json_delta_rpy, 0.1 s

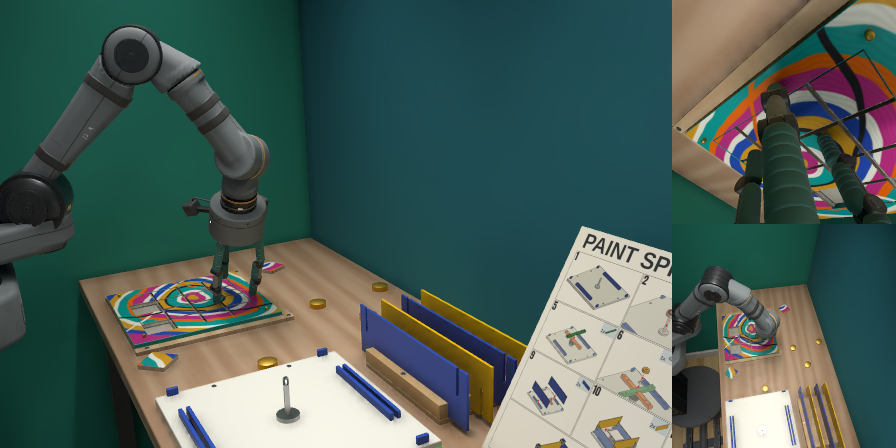R 529 82 38, -1 41 -91, 2 -91 -41, 68. Base. Camera 138 -1195 522, 42 87 -27, 89 -45 -5

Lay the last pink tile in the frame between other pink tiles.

{"arm": {"position": {"x": 0.0, "y": 0.0, "z": 3.5}}}
